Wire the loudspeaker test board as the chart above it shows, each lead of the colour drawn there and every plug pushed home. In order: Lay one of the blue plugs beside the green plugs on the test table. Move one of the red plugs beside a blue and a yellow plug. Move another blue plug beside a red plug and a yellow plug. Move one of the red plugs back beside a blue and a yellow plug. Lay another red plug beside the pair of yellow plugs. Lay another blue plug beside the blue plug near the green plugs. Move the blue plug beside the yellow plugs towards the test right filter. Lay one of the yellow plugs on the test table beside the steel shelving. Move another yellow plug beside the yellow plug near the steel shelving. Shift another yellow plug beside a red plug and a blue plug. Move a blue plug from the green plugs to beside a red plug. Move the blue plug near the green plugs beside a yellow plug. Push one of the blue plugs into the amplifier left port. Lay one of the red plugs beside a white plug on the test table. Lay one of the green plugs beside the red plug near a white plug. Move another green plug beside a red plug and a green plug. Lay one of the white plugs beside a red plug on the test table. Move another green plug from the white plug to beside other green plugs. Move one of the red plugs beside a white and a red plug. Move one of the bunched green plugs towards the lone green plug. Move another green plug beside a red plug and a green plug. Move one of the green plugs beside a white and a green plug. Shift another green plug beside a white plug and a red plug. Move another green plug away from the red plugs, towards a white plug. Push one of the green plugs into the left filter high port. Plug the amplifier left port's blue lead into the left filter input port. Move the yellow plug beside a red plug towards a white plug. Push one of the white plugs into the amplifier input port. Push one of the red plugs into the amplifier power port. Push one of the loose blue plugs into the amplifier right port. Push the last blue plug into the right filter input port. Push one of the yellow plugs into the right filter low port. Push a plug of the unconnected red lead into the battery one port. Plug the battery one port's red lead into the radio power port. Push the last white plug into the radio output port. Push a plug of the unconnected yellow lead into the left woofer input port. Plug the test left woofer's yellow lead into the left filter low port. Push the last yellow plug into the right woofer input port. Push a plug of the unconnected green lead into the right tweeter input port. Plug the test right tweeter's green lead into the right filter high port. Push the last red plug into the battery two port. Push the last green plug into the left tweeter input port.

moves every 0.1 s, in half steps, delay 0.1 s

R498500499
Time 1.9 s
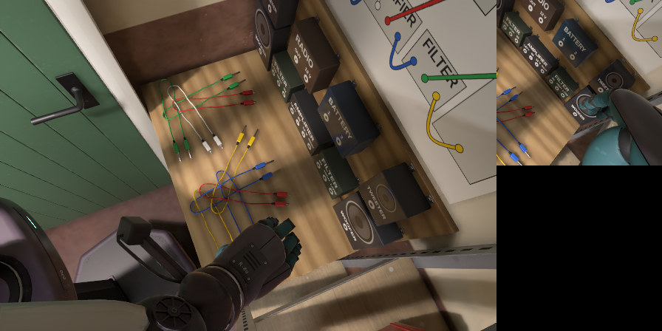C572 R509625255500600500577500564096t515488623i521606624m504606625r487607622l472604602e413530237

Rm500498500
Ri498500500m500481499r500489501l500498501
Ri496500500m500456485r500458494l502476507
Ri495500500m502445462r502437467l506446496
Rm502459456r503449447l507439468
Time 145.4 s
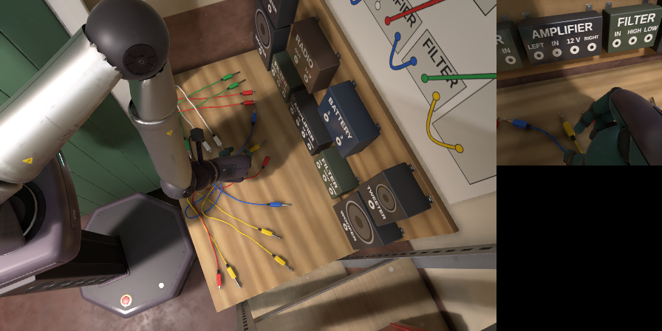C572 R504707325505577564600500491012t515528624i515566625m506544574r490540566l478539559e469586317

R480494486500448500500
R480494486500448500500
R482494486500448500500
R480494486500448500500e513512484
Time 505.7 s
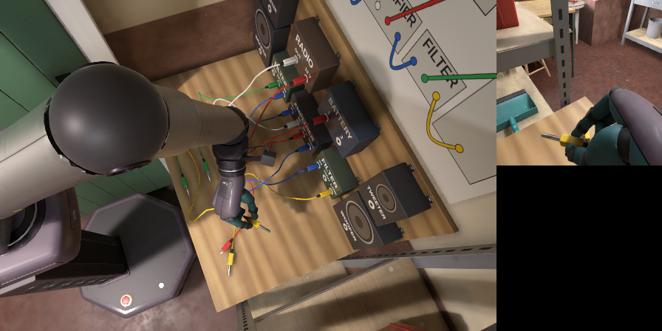C572 R510686277548583472451498413001t516535624i516557626m506545563r490543556l478542551e475569281

R419490614519456508500t503523491i502476489
R429494618521456506500
R436496624522458504500t506522492
R441498627524458503500t506520493i503478491
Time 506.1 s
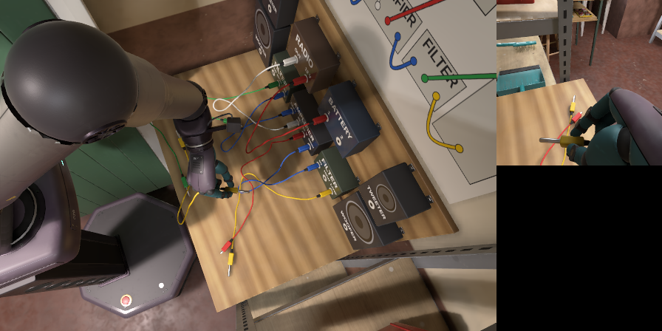C572 R498684295549587491474505404001t514535624i517557626m506545563r490543556l478542551e469563286

R443498629526460503500t505518493i502481492e482490529
R445498629526462501500t503512496i502488496m500500499l500500499e484494527
R445498629528464504500t502511496i502489496e488498528
R445500629528466504500
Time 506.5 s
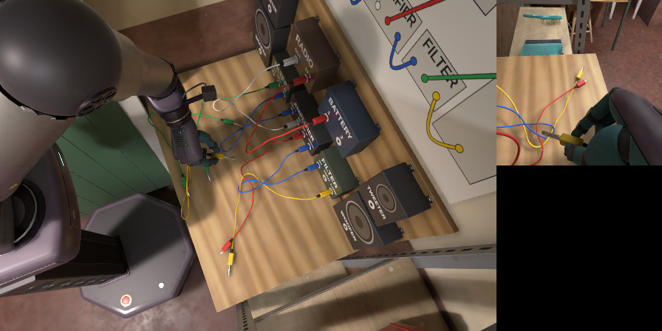C572 R489684316547587513494518402002t517534624i516557626m506545563r490543556l478542551e466561291

R447500630528466504500
R451502631530468504500t501512497
R465504630530474502500
R483506629530480502500
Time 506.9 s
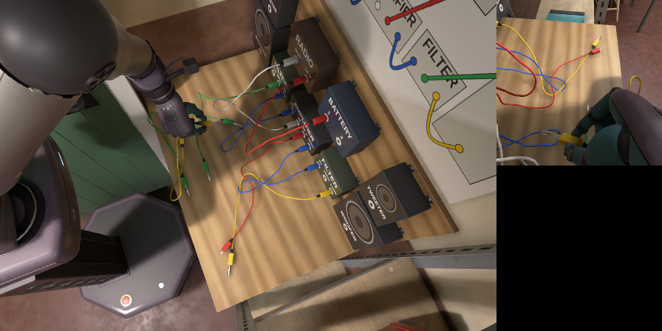C572 R481685338541584534511532406002t517534624i516557626m506545562r490543555l478542550e464561297

R507512626531486500500t500511496
R529516625533492499500t500512496i502487496l500500501
R546520624533496497500t501515495i503485495
R558522624533498497500t501517495i503482494
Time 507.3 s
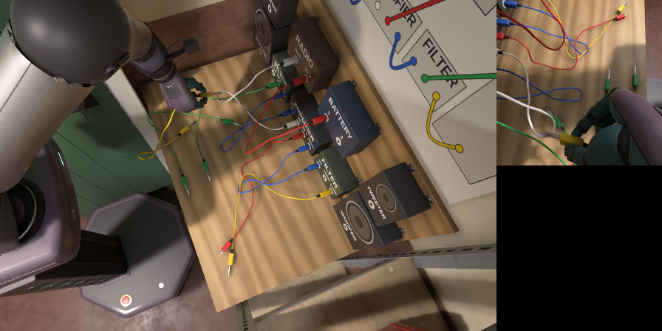C572 R482686359538578550518547414002t517535624i516558626m506545562r490543555l478542551e465565302

R562524623531498496500t501519493i503480492
R567524622531498496500t501520493i503478491l501500500
R566528618530498494500t502522491i505476489
R563530611530498494500i504476490
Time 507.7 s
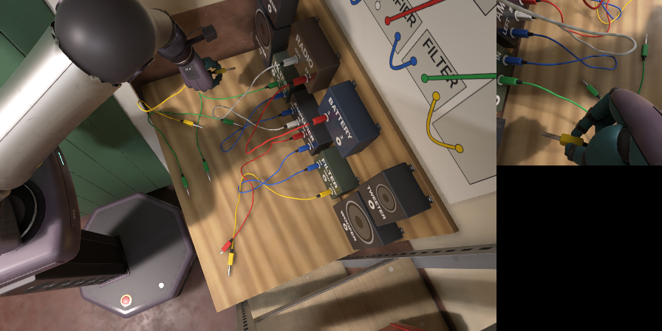C572 R492690379539567563519561423001t516535624i519557627m506545562r490543556l478542551e468574308

R558538594524498495500i501476489
R552544574519498496500i504477490
R545550550
R537550530
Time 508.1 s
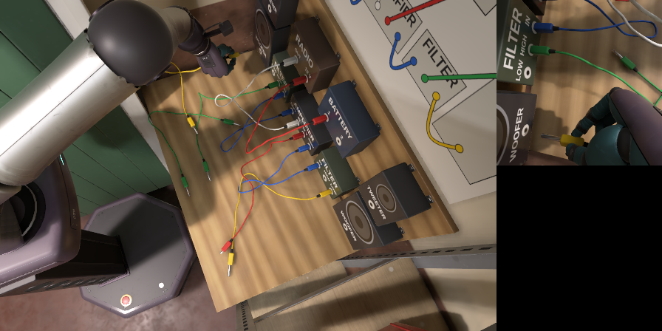C572 R501696395540558571521569431001t515535624i516557626m506545562r490543556l478542551e471585314

R525542515504498499500
R517532506
Rt503516495i503483494
Rt503510497i502488496
